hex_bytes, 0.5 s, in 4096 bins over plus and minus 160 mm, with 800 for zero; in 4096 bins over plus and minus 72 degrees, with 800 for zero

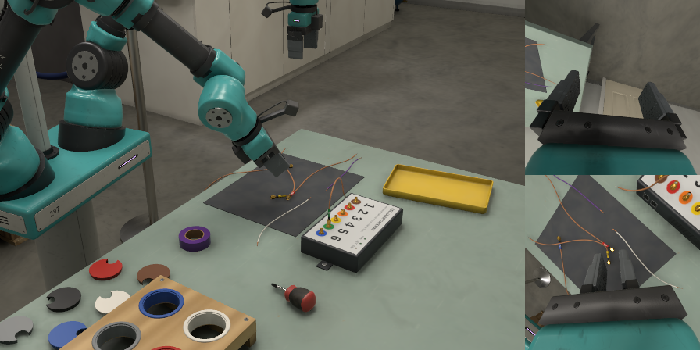R 19 584 1146, 56 80 23, 28 8 -96, 23. L 100 482 1624, 0 100 0, 43 0 90, 94. Camera 684, -1 47 88, 100 2 0

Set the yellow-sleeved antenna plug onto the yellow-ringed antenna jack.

7CB793815842758794C1C800800800800800800000
